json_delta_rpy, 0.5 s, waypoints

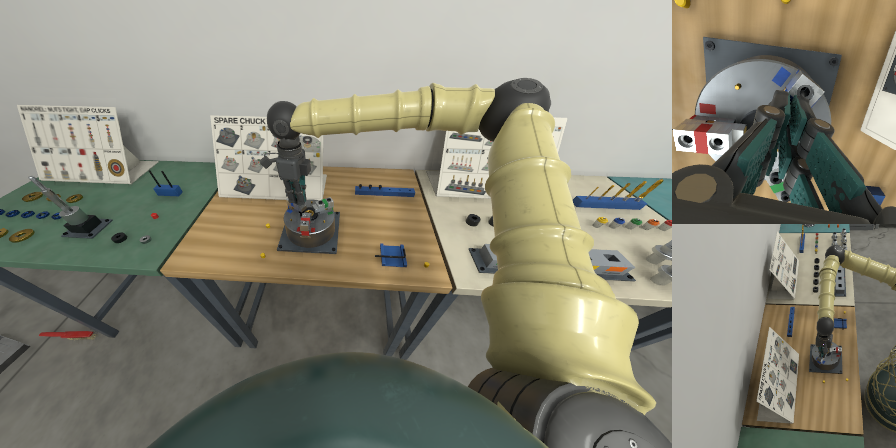R 696 -47 989, 0 0 -100, 88 -48 0, 3. Base. Head -15 45. Camera 128 -21 1426, 68 -18 -71, -26 -97 0

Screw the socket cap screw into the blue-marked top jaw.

{"arm": {"position": {"x": -0.3, "y": 0.2, "z": 0.6}, "rotation": {"roll": 0.1, "pitch": 0.0, "yaw": -60.3}, "grip": 0.00}, "base": {"forward": 0.1, "left": 0.0, "turn_left": 0.0}, "head": {"pan": 0.1, "tilt": 0.0}}
